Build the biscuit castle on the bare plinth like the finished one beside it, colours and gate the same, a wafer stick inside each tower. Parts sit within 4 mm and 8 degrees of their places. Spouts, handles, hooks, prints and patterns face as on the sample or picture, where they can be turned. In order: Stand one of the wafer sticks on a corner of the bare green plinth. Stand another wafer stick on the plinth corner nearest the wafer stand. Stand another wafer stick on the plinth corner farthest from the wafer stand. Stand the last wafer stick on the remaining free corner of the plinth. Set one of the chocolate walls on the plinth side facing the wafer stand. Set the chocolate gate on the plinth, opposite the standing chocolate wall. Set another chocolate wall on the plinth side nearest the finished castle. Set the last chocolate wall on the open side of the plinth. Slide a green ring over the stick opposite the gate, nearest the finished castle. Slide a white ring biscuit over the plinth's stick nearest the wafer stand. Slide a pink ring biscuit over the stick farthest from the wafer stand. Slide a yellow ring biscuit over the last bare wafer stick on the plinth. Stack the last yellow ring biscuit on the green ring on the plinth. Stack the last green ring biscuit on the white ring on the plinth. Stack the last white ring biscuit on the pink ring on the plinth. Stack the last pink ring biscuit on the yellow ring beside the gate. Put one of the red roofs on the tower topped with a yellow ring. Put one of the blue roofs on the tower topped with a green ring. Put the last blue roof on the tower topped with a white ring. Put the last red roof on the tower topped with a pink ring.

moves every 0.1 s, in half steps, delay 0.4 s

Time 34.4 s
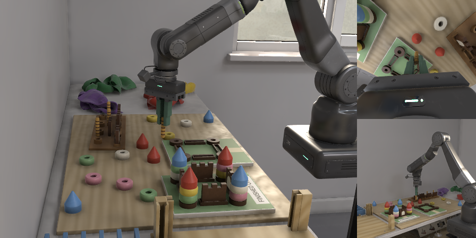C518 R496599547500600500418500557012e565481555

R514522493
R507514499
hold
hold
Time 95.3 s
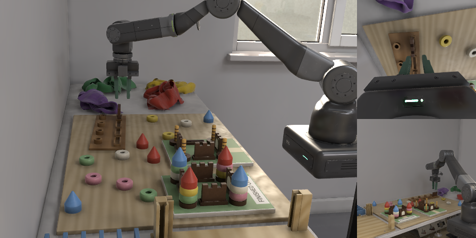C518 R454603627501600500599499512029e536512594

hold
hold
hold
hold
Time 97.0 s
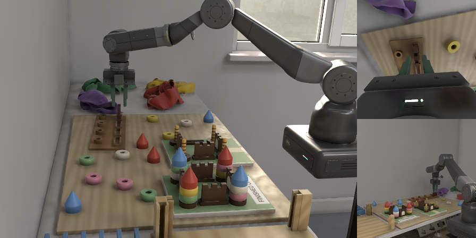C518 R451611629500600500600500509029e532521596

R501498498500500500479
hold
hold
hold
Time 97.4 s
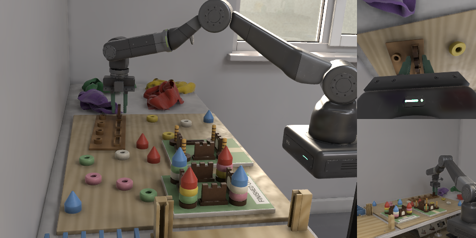C518 R451616629500600500600500509029e531523596

hold
hold
hold
hold
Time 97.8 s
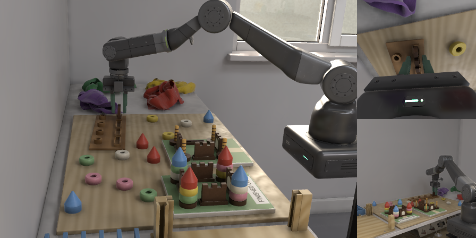C518 R451616629501600500600499509023e531524596

R503480497
R507460494499498502500
R524448482499490502500
R541448468500480500500
R548460458500470500500
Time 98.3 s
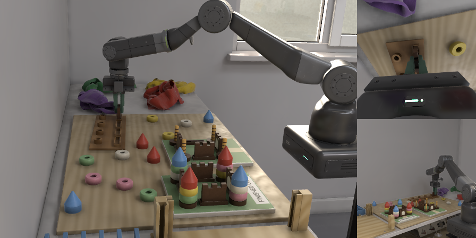C518 R451616629501600500600499509009e531524596

R550476457500464500500
R550488459500464500500
R550490457501464498500
R550494457501462498500
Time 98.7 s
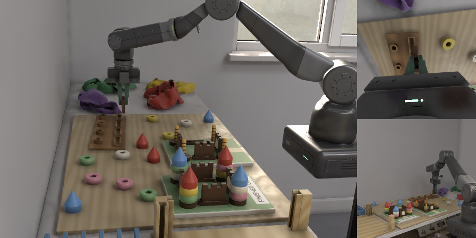C518 R457606625500600500598500519009e536514594

R550496457500462500500
R550498457500464500500
R552498458500464500500
R552498458500464500500
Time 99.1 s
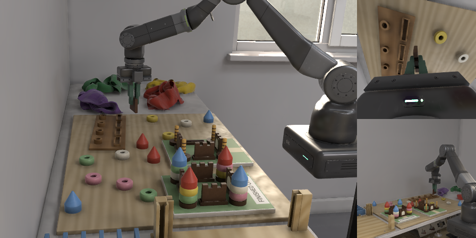C518 R467604616500600500589500545009e543502589

R550498457500464500500
R550498459500464500500
R550498459500462500500
R550498459500462500500
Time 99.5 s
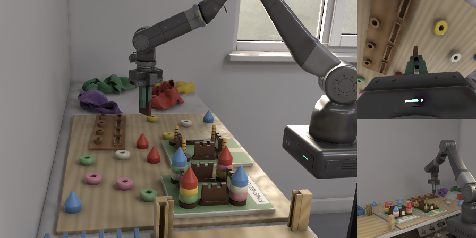C518 R477604607500600500574500567009e549493584

R550500457499464497500
R550500457499464497500
R550498457500464500500
R552498458500464500500
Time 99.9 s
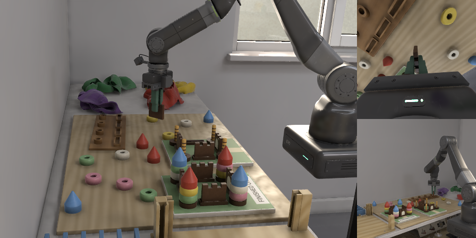C518 R488604598499600500553500585009e556487580

R551500460500464500500
R550502459500462500500
R550502459500462500500
R552504458500464500500
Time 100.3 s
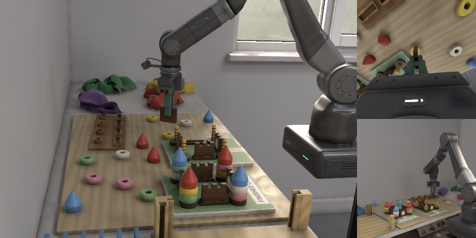C518 R498604589500600500528500596009e562481575

R552508458500466500500
R547512460498472499500
R540516465498482499500
R528520478500490500500
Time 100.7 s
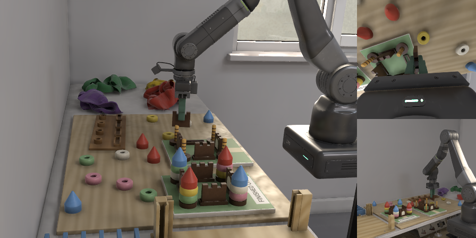C518 R508605581500600500501500600009e568477571

R516520490
R508514497
R504508500
hold
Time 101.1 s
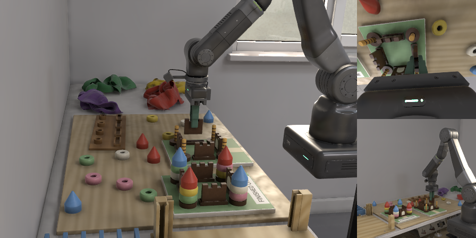C518 R517608573500600500484500599009e572475567

hold
R500498500
hold
hold
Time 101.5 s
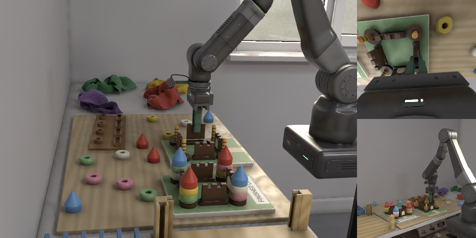C518 R519611572500600500482500598009e571476565

hold
hold
R503500503
hold
R502498501
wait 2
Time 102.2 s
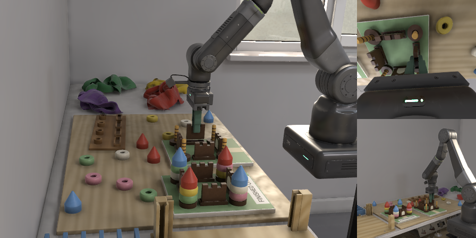C518 R519611572500600500482500598009e571476565

R502508501
R502516501
R502520501
R502518501500500500510
R502510501
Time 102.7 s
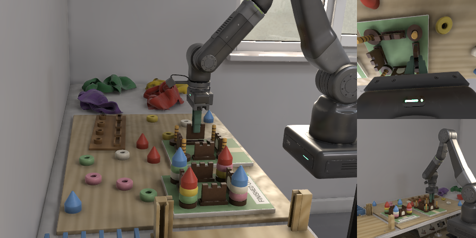C518 R519611572500600500482500598009e571476565

hold
hold
hold
hold
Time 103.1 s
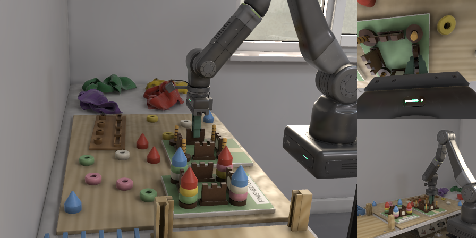C518 R519615572500600500482500598009e567478565

hold
hold
hold
hold
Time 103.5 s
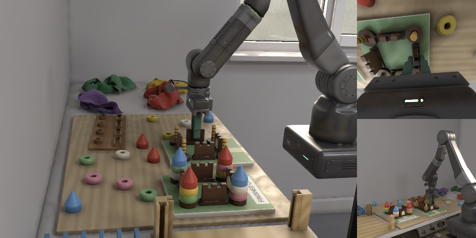C518 R519616572500600500482500598019e567478565

hold
hold
hold
hold
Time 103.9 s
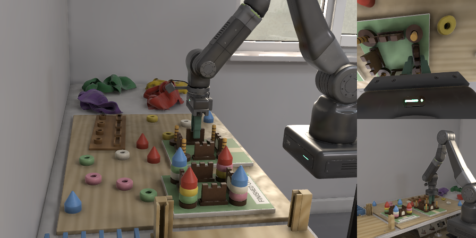C518 R519616572500600500482500598019e567478565

hold
hold
hold
hold
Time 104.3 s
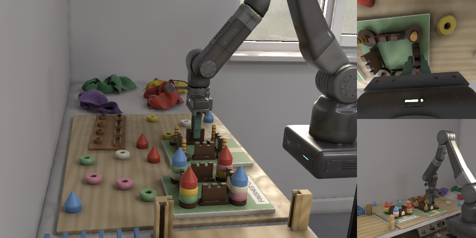C518 R519616572500600500482500598019e567478565

hold
hold
hold
hold
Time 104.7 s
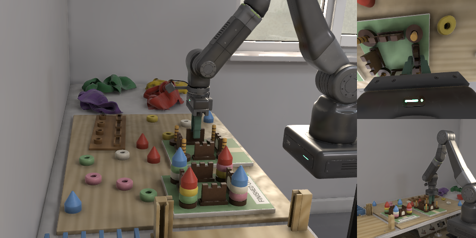C518 R519616572500600500482500598019e567478565

hold
hold
hold
hold
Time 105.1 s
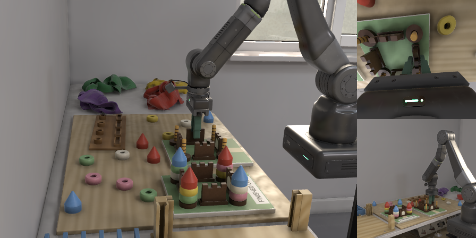C518 R519616572500600500482500598019e567478565

hold
hold
hold
R503480499
